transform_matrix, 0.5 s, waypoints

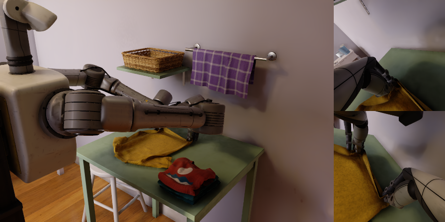R 762 -104 26, -10 0 -99, 88 48 -9, 0, tips 18 46 134, 27 55 136, 5 54 137, -11 51 131. L 751 91 33, 8 1 -100, -46 -89 -5, 0, tips 18 -48 133, 27 -54 136, 7 -59 137, -11 -51 132. Base. Camera -284 -814 662, 72 59 -36, 64 -77 0
right matrix: -0.472 0.875 -0.104 0.762 0.880 0.475 0.004 -0.104 0.053 -0.090 -0.995 0.026; gripper: 0.000; thumb: 0.018 0.046 0.134; index: 0.027 0.055 0.136; middle: 0.005 0.054 0.137; ring: -0.011 0.051 0.131
left matrix: 0.884 -0.460 0.085 0.751 -0.462 -0.887 0.007 0.091 0.072 -0.045 -0.996 0.033; gripper: 0.000; thumb: 0.018 -0.048 0.133; index: 0.027 -0.054 0.136; middle: 0.007 -0.059 0.137; ring: -0.011 -0.051 0.132
base: 0.000 0.000 0.000

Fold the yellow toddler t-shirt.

right matrix: -0.473 0.875 -0.105 0.762 0.879 0.476 0.003 -0.104 0.052 -0.091 -0.995 0.026; thumb: 0.020 0.073 0.120; index: 0.021 0.036 0.128; middle: 0.005 0.042 0.130
left matrix: 0.884 -0.460 0.088 0.751 -0.462 -0.887 0.001 0.090 0.078 -0.041 -0.996 0.033; gripper: 0.029; thumb: 0.015 -0.029 0.134; index: 0.026 -0.076 0.136; middle: 0.006 -0.080 0.136; ring: -0.011 -0.079 0.132
